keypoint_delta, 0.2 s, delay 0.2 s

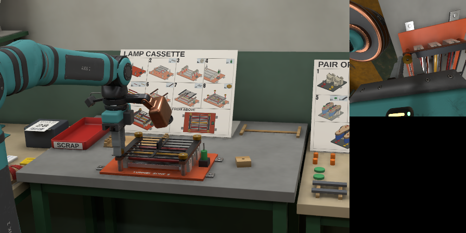R -177 527 1492, 0 100 0, 25 0 97, 23. Camera 598, -1 28 96, 100 4 0

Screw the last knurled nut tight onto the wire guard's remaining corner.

R499499500492500536509500465
